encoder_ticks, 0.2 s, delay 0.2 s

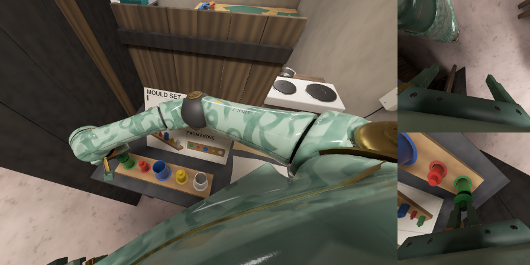R joints 75 -12 -95 68 80 -94 109, 468 139 133, 34 3 -94, -9 100 0, 14. L joints -31 6 19 141 145 136 121, 171 327 65, 0 0 -100, 1 100 0, 110. Torso joints 381. Base. Head -28 55. Camera 115 -33 627, 50 -26 -82, -46 -89 0
2899,1906,969,2819,2956,983,3283,14,1693,2116,2264,3655,3702,3600,3425,110,381,0,0,2048,1733,2677

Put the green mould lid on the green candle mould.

2899,1904,969,2817,2954,985,3283,0,1693,2116,2264,3655,3703,3599,3424,110,381,0,0,2048,1733,2677
